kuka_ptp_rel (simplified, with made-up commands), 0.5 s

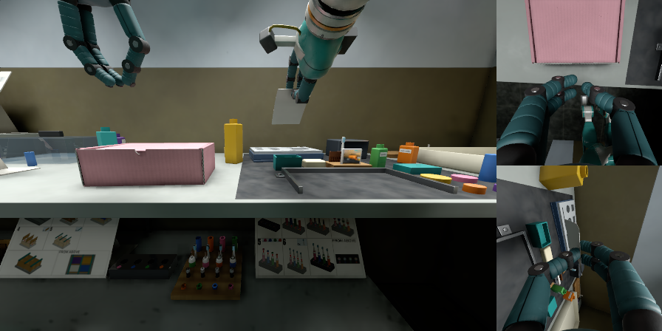R joints 132 64 -87 138 -146 96 -74, 559 -101 196, 94 -1 -34, 34 0 94, 0, tips 0 -5 144, 12 7 146, -12 7 146. L joints 151 84 -92 120 -73 87 -24, 469 204 198, 26 0 -97, 0 -100 0, 6, tips 0 12 145, 12 -11 147, -12 -11 147. Torso joints 337. Base. Head 0 12. Camera 183 0 111, 98 0 -20, 0 -100 0

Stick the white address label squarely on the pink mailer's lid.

R: PTP_REL {A1 6.16, A2 -14.86, A3 -2.61, A4 -6.21, A5 5.10, A6 5.45, A7 7.07}
L: PTP_REL {A1 0.06, A2 -0.18, A3 0.02, A4 -0.12, A5 0.04, A6 0.07, A7 0.07}
L: GRIP(6.7)
